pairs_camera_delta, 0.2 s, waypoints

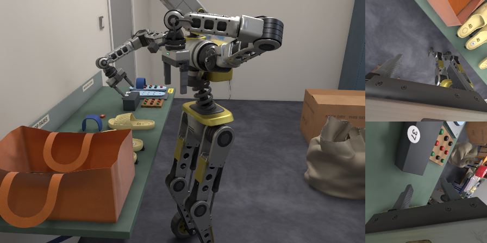R -317 -181 1882, 59 67 44, 62 -73 28, 67. L -24 -119 1077, 0 92 38, -45 -34 83, 110. Base. Camera 1486, 0 -92 -38

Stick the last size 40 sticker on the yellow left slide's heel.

R: position x=-13 y=-25 z=+53 rotation rx=+5.8 ry=+12.2 rz=+2.6 | L: position x=+0 y=+0 z=+0 | base forward=+0 left=+0 turn_left=+0.0
